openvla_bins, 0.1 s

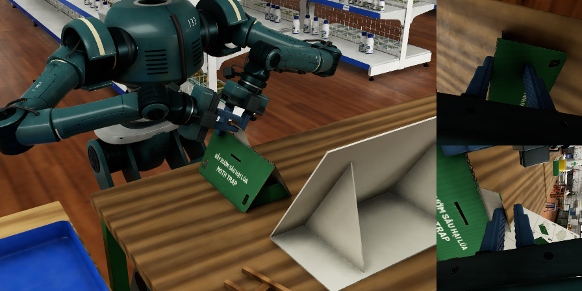R 35 -50 1208, 80 19 57, 36 -91 -21, 14. L 24 -30 1322, -42 89 19, 78 25 58, 40. Base. Camera 665, -2 -89 -45

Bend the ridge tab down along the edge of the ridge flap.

126 127 127 124 124 136 32 128 128 128 128 128 128 93 128 128 128
